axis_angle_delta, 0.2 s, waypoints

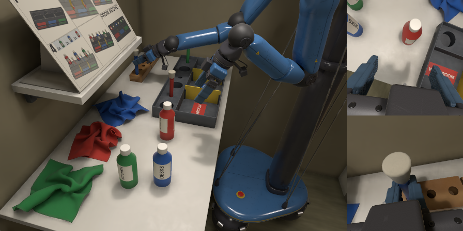R 742 -50 108, 84 0 -53, 0 -100 0, 17. L 358 336 234, 46 8 -88, 17 -99 0, 94. Base. Camera 275 1080 704, 18 -77 -62, -97 -25 3

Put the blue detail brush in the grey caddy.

right position: 0.0 0.0 1.1; gripper: 0.0
left position: 0.0 0.0 0.0
base: 0.0 0.0 0.0
